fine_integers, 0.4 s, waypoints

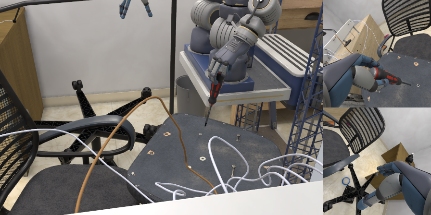R 521 7 951, 0 0 -100, 100 0 0, 81, tips 13 -10 103, 18 89 104, 3 90 105, -11 90 102. L 347 431 887, 12 -14 -98, -83 -55 -2, 22, tips 13 -20 104, 20 -54 105, 6 -55 105, -8 -36 47. Camera 651 1224 1289, -16 -84 -51, -98 18 1
52086,718,95140,-22216,-22208,38,8060,1251,-1033,10330,1776,8897,10428,329,8961,10529,-1056,8988,10218,34666,43056,88675,26994,-14491,2644,2201,1344,-1976,10421,2029,-5403,10489,589,-5472,10543,-829,-3642,4737

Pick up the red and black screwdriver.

52084,799,95135,-22210,-22222,6,8060,1251,-1032,10330,1776,8897,10428,329,8961,10529,-1056,8988,10219,35584,47270,90460,28451,-14048,251,803,1510,-4213,9724,1873,-4538,10215,505,-4181,10023,-827,-3646,4729
